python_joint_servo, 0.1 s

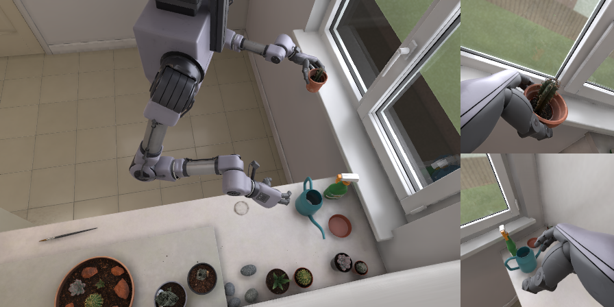R joints -22 17 131 20 -52 55, 419 -252 1087, 33 62 -71, 88 -47 0, 70, tips 15 4 125, 24 89 126, 5 89 126, -11 40 66, -27 38 59. L joints -14 26 109 20 -30 74, 502 349 1062, 55 -62 -56, -74 -67 1, 74, tips 15 -3 125, 25 -93 125, 5 -91 126, -14 -86 122, -36 -86 109. Torso joints 730. Base. Camera 269 -701 2114, -5 46 -88, 97 24 7
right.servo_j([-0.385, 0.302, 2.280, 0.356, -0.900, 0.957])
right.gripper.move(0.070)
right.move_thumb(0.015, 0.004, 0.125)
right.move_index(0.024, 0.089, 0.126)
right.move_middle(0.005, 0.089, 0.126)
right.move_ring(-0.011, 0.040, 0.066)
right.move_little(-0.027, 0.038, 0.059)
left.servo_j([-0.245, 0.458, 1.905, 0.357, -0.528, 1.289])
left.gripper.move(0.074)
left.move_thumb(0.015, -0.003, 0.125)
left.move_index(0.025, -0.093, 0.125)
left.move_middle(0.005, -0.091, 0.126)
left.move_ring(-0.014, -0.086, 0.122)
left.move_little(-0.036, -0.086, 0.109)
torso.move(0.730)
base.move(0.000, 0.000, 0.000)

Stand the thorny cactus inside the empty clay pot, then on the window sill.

right.servo_j([-0.384, 0.304, 2.279, 0.357, -0.900, 0.958])
left.servo_j([-0.153, 0.350, 1.823, 0.139, -0.560, 1.418])
left.gripper.move(0.059)
left.move_thumb(0.019, -0.035, 0.122)
left.move_index(0.023, -0.073, 0.125)
left.move_middle(0.005, -0.081, 0.125)
left.move_ring(-0.015, -0.087, 0.122)
